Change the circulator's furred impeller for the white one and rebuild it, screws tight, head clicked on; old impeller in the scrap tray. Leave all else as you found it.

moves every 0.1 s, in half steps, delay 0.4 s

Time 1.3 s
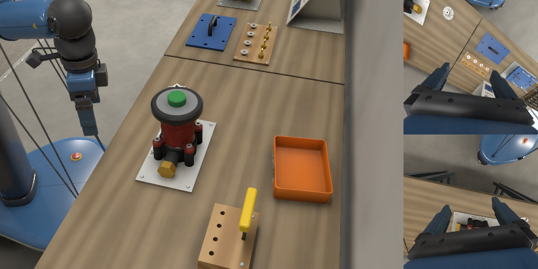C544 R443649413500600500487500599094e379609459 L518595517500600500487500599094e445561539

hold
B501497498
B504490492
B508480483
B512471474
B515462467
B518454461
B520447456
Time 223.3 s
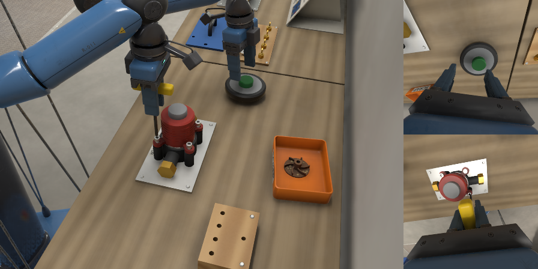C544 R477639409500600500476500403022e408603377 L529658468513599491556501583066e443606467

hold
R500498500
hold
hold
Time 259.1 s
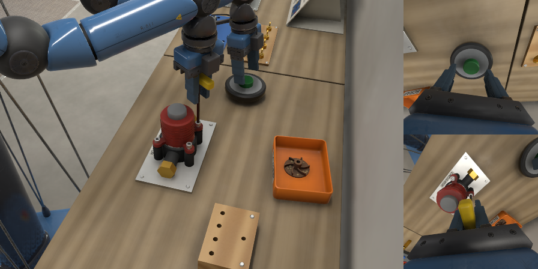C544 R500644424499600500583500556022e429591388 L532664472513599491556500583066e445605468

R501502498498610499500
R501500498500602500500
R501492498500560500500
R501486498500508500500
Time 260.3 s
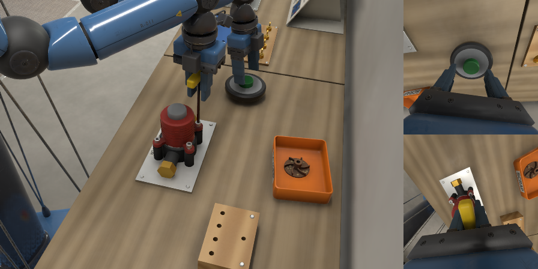C544 R500642424500600500594500465022e429591388 L532664472513599491556500583066e445605468

R498500499500394500500
R498500499499394502500
R498500499499394502500
R498498499500394500500
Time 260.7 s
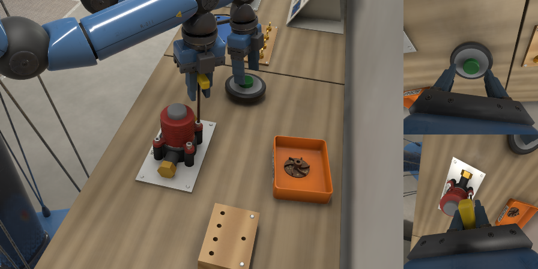C544 R500642424500600500590500544022e428591388 L532664472513599491556500583066e445605468

R500498500502392501500
R500500500500392500500
R499500497500394500500
R499498497500394500500
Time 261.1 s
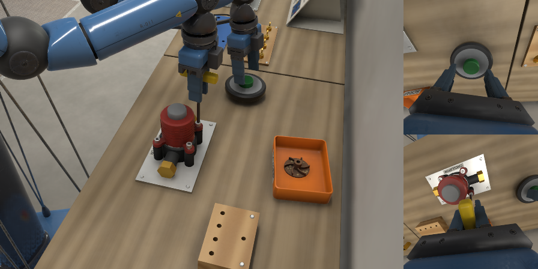C544 R500642424500600499530501595022e428591388 L532664472513599491556500583066e445605468

R500498500500392500500
R500500500500394500500
R500500500500394500500
R501498498500394500500
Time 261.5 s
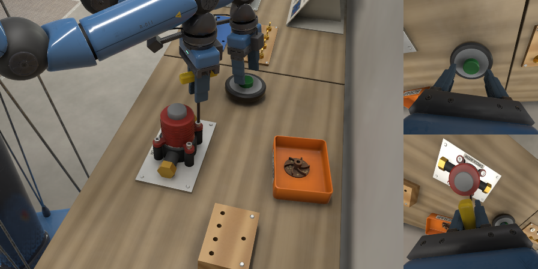C544 R500642423500600500460500592022e428591388 L532664472513599491556500583066e445605468

R500498500500394500500
R502498501500394500500
R502500501500392500500
R500500500500392500500
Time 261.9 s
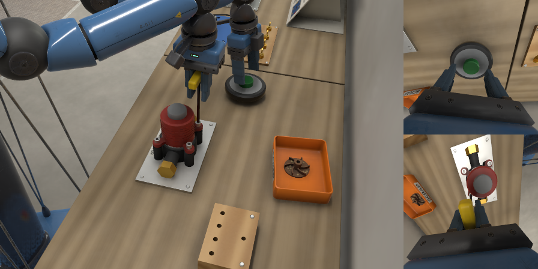C544 R500642423500600500403500524022e428591388 L532664472513599491556500583066e445605468

R500498500500392500500
R500498500500400500500
R500500500500438500500
R499502502
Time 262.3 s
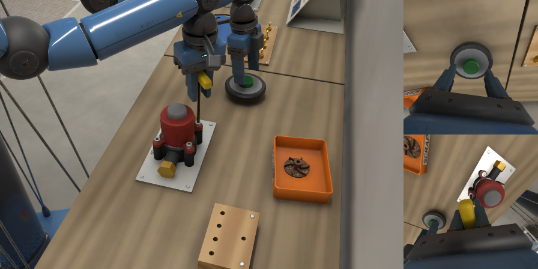C544 R500642423500600500416500446022e429591388 L532664472513599491556500583066e445605468

R499508502
R500514500
R501510498500500500500
hold
